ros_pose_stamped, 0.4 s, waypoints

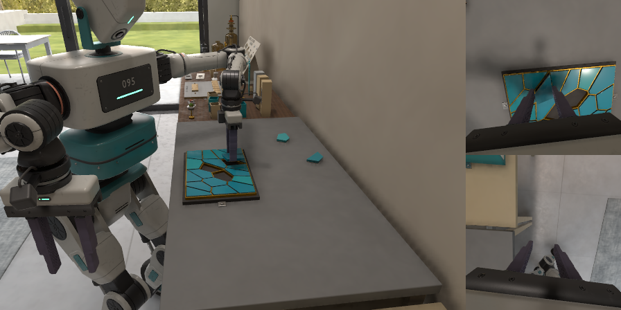R 390 -421 141, 0 0 -100, -86 -50 0, 55. L 345 238 54, 0 0 -100, 62 -78 0, 46. Base. Camera 838 -666 568, -42 79 -45, 88 47 0
right_pose: {position: {x: 0.3897, y: -0.4206, z: 0.1413}, orientation: {x: -0.867, y: 0.498, z: 0.000, w: 0.000}}
right_gripper: {position: 0.0551}
left_pose: {position: {x: 0.3453, y: 0.2379, z: 0.0540}, orientation: {x: -0.945, y: -0.328, z: 0.000, w: 0.000}}
left_gripper: {position: 0.0458}
base: {forward: 0.0000, left: 0.0000, turn_left: 0.000}

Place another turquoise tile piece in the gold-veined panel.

right_pose: {position: {x: 0.3896, y: -0.4205, z: 0.1415}, orientation: {x: -0.867, y: 0.498, z: -0.002, w: -0.001}}
left_pose: {position: {x: 0.3453, y: 0.2388, z: 0.0493}, orientation: {x: -0.945, y: -0.328, z: -0.001, w: 0.000}}
left_gripper: {position: 0.0359}
base: {forward: -0.0001, left: 0.0000, turn_left: 0.000}
